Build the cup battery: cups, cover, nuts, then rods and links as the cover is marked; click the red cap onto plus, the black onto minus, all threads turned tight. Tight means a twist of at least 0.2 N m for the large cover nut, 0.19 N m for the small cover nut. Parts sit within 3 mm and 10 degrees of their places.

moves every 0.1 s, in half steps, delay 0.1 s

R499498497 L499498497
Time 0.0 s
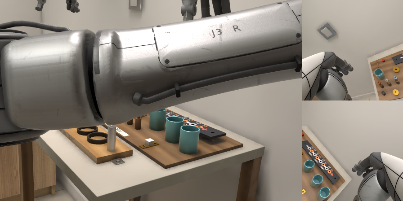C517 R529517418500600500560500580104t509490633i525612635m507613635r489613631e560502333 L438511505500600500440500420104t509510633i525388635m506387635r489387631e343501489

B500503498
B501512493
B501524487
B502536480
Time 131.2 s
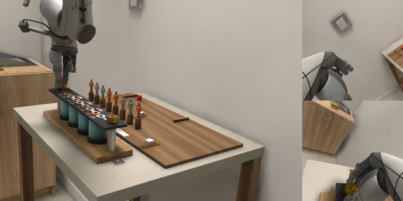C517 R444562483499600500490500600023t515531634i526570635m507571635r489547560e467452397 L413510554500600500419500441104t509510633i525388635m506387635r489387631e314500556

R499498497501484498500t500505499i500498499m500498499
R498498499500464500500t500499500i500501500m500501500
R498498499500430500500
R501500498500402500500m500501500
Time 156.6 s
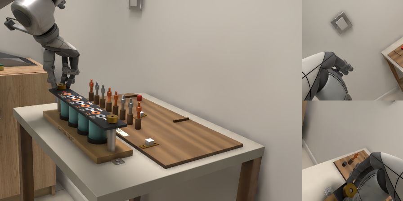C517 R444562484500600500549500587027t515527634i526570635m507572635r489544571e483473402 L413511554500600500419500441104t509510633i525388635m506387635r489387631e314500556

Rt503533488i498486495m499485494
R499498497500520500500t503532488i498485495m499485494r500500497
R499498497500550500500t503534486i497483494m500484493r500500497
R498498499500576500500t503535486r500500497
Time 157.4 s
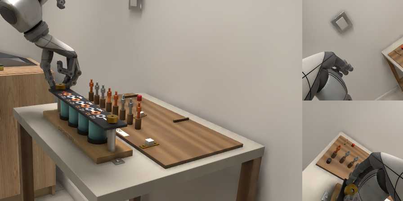C517 R444562484499600501594501535021t515532634i526566634m507572636r489544563e471470421 L413511555500600500419500441104t509510633i525388635m506387635r489387631e315500556

R503498490498592499500t503534486i498489496r500501498
R501498489498568499500t503535485e474512541
R500498487498534499500t504534485i497489495m499481491r500502499e486506520
Rt503533486i497491496m499480491e495502506
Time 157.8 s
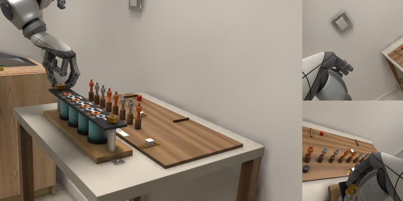C517 R444562485500600501599500483018t516534633i526563634m507572636r489546561e465471429 L413511555500600500419499441104t509510633i525388635m506387635r489387631e315500556

Rt503532486i497491496
Rt503531487m500481492
Rt501515495i499496498m500491497
R502496483t500500499i500501500m499500500
R501494485t500499500m499500500
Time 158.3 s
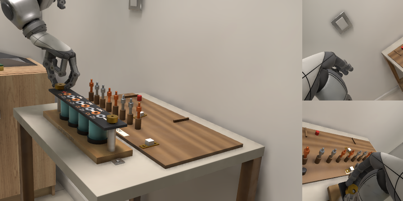C517 R444562485500600501598500482019t516533633i527564633m507573636r489547560e465471429 L413511555500600500419500441104t509510633i525388635m506387635r489387631e315500556

R501494485i499500500m500501500
R500494491499502502500t500502500i499498499
R500494496i499499499m500502500
R499490497t500499499i499502499m500505500r500499501
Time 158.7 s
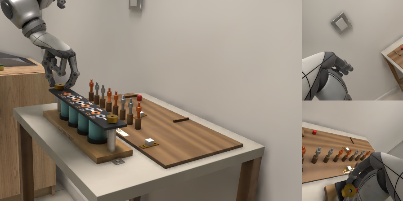C517 R444561483500600500598500480028t515527634i527569634m506574636r489547560e465471428 L413510554500600500419500441104t509510633i525388635m506387635r489387631e315500556

R499480497t500497499i499507500r500498505
R499468497i499508501m500502500r500497507
R499458497t500497500r500498507
R499464497t500499501i500502501r500499505
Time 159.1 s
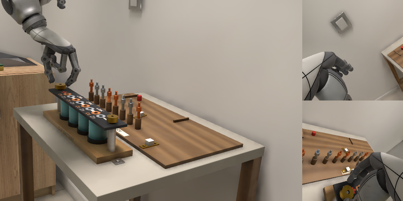C517 R444557483500600500598500480036t514525633i526576635m506578636r489544566e465468426 L413510554500600500419500441104t509510633i525388635m506387635r489387631e315500556

Rr500500504
Rr500500502
hold
hold
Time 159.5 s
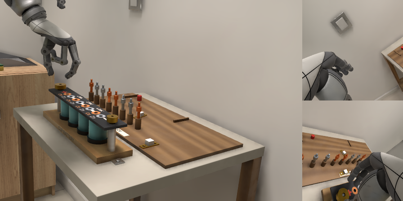C517 R444553483500600500598500480037t514524634i526577635m506578636r489544571e464467425 L413510554500600500419500441104t509510633i525388635m506387635r489387631e315500556

hold
Ri500501500
Rt499496501i499506502m500494497
Rt497485502i496518503m499480484
Rt496474500i494527500m500470462
Rt496472498i493526497m500480459
Rt497481497i494516496m501492466
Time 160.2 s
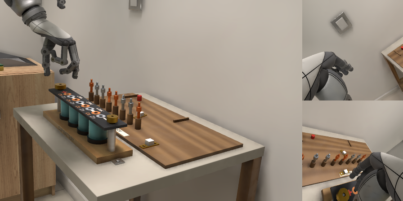C517 R444553483500600500598500480056t511504636i521601637m506550606r489544571e464467425 L413510554500600500419500441104t509510633i525388635m506387635r489387631e315500556

Rm501498485
Rm501499493
Rm500500497
hold
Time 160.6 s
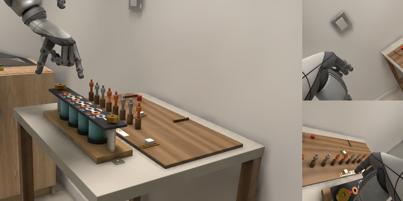C517 R444553483500600500598500480073t509490633i516612634m507547581r489544571e464467425 L413510554500600500419500441104t509510633i525388635m506387635r489387631e315500556

hold
hold
R506500514501488498500t501506501i500492502
R516502532501476498500t501509501i500488502
R521502544501468498500t502511501i500487501
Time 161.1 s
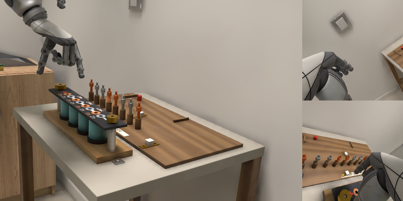C517 R446554487500600500599500488064t510496634i516604636m506547581r489544571e465468426 L413510554500600500419500441104t509510633i525388635m506387635r489387631e315500556

R524502547501466498500t502510500i500489500
R524504547501466498500t502509500i500491500
R523506549501466498500t502509500i500491500
R523506549501464498500t502509500i500490500
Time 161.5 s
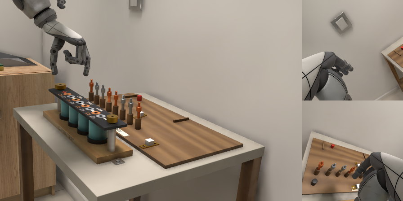C517 R450555497501600500599499512044t512508634i516591636m506547581r489544571e467471426 L413510554500600500419500441104t509510633i525388635m506387635r489387631e315500556

R523506549503464499500t502510500i500490500
R524506547503464499500t502509500i500490500
R524506547503464499500t501508500i500490500
R524508547503464499500t501507500
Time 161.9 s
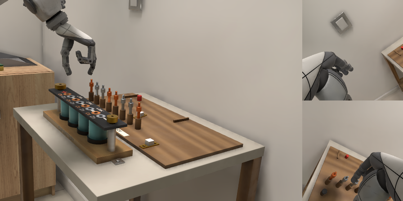C517 R455556508502600500593498537026t514520634i516578636m506547580r489544571e470475427 L413510554500600500419500441104t509510633i525388635m506387635r489387631e315500556

R524510547503466499500t501508500i500493499
R520514541503470499500t502509500i500495499e513522504
R516516532503474499500t500506499i501489498m500500499
R508510515503484499500t500499500i500499500m500501500
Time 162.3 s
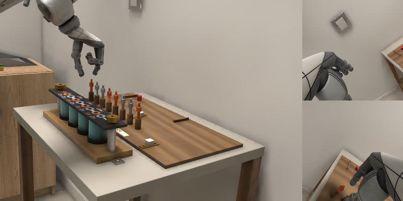C517 R459559517502600501583497556012t515530634i517569635m506547580r489544571e472479427 L413510554500600500419500441104t509510633i525388635m506387635r489387631e315500556

Rt500501500i499501500
R501498498503498499500t500508498i500495498m500500499
R499498497t502521494i503481494m500500496r500500497
Rt500500501i500502501m500500501r500500501
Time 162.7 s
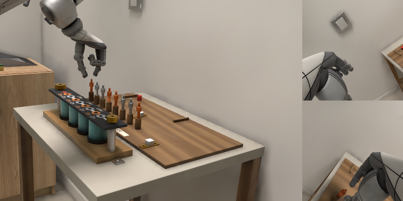C517 R460560517503600502581496559000t517538632i518561632m507547578r489544570e473480427 L413510554500600500419500441104t509510633i525388635m506387635r489387631e314500556

R499500497t499502500i499501501m500500501r500500499
R501514503t498490503i498512503m500500502r500500502
R503528508
R502536505
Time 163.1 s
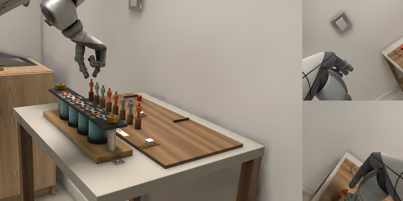C517 R460563518503600502581497559009t516533634i517568635m507547580r489544571e473482428 L413510554500600500419500441104t509510633i525388635m506387635r489387631e315500556

R502534501500502500500
R499522497
hold
hold
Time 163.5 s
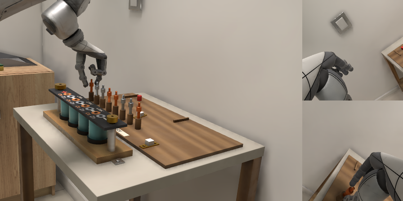C517 R460568519503600502581497558011t515531634i517570635m507547580r489544571e473484430 L413510554500600500419500441104t509510633i525388635m506387635r489387631e315500556

Rt501503500i499500500
R500498496t501506500i500496500
hold
Rt501505500i501496500
Rt501504500i501496500
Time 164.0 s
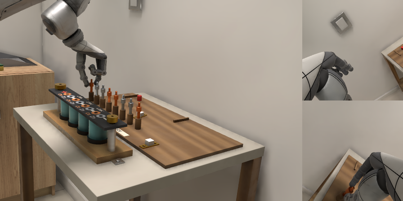C517 R460568519503600502581497558004t516537634i517567635m507547580r489544571e473484430 L413510554500600500419500441104t509510633i525388635m506387635r489387631e314500556

Rt501504500i500496500
Rt500503499i500497499
Rt501508497i501493497m500500498r500500498
Rt501513495i502488495m500500496r500500497
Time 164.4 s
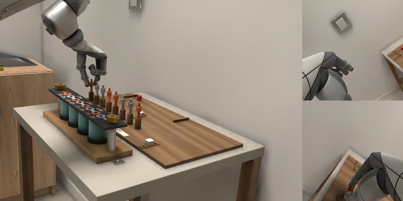C517 R460568519503600502581497558002t516538635i517565635m507547580r489544571e473484430 L413510554500600500419500441104t509510633i525388635m506387635r489387631e315500556

Rt501514495i502488496r500500497
Rt501513495i502488496m500500497r500500497
Rt501513496m500500497r500500497
Rt501512496i502487496m500500497r500500497
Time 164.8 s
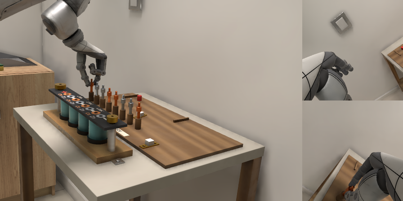C517 R460568519503600502581497558000t517540634i517565635m507547576r489544567e473484430 L413510554500600500419500441104t509510633i525388635m506387635r489387631e315500556

Rt501512496m500500497r500500497
Rt501512496m500500497r500501497
R499496497t501513496m500500497r500501497
R499486497t501513496m500500497r500501497
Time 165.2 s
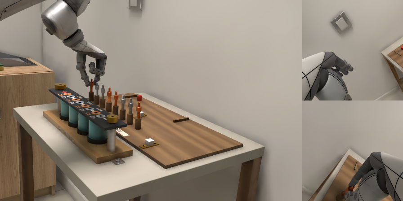C517 R460568519503600502581497558000t517540634i518564635m507548572r489544563e473484430 L413510554500600500419500441104t509510633i525388635m506387635r489387631e315500556

R499472497t501513496m500500497r500501498
R499456497t501513496m500501498
R499448493t501513496r500502499
R495452473t501513496m500501499
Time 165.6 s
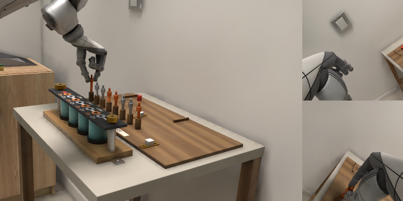C517 R460562519503600502581497558001t517539634i518564635m507548568r489546561e473481428 L413510554500600500419500441104t509510633i525388635m506387635r489387631e314500556

R489458448t501513496
R484464419t501513496
R481464397t501513496
R480466386t501513496
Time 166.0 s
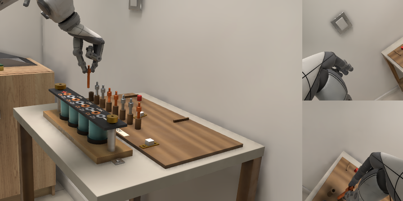C517 R458554507503600503581496558001t517540634i518564635m507549568r489547560e476473417 L413510554500600500419500441104t509510633i525388635m506387635r489387631e314500556

R479468383t501513496
R478472385t501513496
R479474392t501513496e507468421
R483478412t501513495e503474435
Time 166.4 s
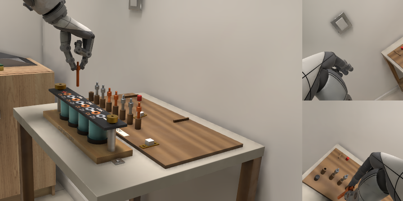C517 R454548484503600503581496558001t517540634i518564635m507549568r489547560e478465400 L413510554500600500419500441104t509510633i525388635m506387635r489387631e314500556

R487484434t501513495e503484453
R493492463t501512496e504494478
Rt501512496e503500493
Rt501512496
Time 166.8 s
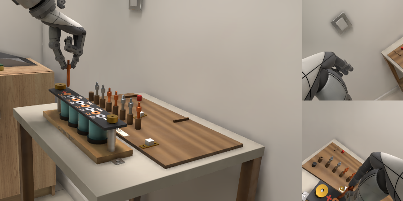C517 R452545473503600503581496558001t517540634i518564635m507549568r489547560e478462393 L413510554500600500419500441104t509510633i525388635m506387635r489387631e314500556

Rt501513496
R499500497t501513496
R498512495499500502500t501512496
R496524494t501512496
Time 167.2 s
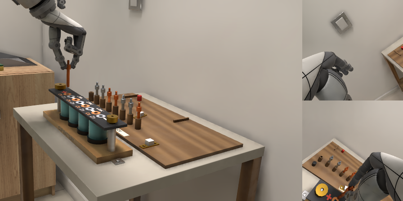C517 R452546473503600502581497558001t517540634i518564635m507549568r489547560e479463394 L413510554500600500419500441104t509510633i525388635m506387635r489387631e315500556

R498528495t501513496
R499522497t501513496
R499510497t501513496
Rt501513496
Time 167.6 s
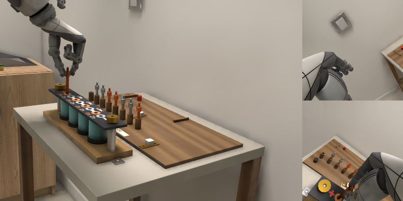C517 R452551473502600501581498558001t517540634i518564635m507549568r489547560e480465396 L413510554500600500419500441104t509510633i525388635m506387635r489387631e315500556

Rt501512496
Rt501512496
Rt501513496
Rt501513496
